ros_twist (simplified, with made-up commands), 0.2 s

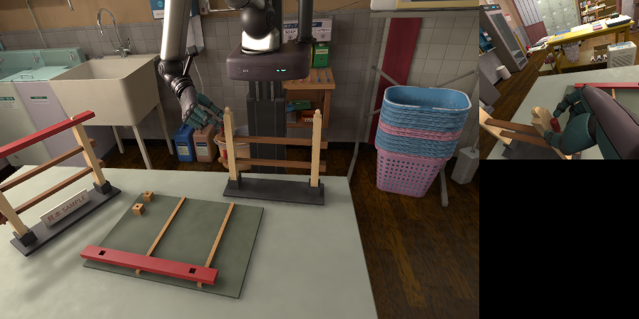R 416 -60 233, 3 80 -60, 100 -4 0, 10, tips 22 26 125, 21 66 125, 5 36 72, -10 40 66, -21 39 60. Base. Camera 1118 176 590, -81 -22 -55, -21 97 -8

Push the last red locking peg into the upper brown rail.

twist: {linear: {x: 0.015, y: 0.003, z: 0.027}, angular: {x: 0.00, y: 0.00, z: 0.00}}
gripper: {position: 0.009}
thumb: {thumb_x: 0.000, thumb_y: 0.000, thumb_z: 0.000}
index: {index_x: 0.000, index_y: 0.000, index_z: 0.000}
middle: {middle_x: 0.000, middle_y: 0.000, middle_z: 0.000}
ring: {ring_x: 0.000, ring_y: 0.000, ring_z: 0.000}
little: {little_x: 0.000, little_y: 0.000, little_z: 0.000}
cmd_vel: {linear: {x: 0.000, y: 0.000}, angular: {z: 0.00}}
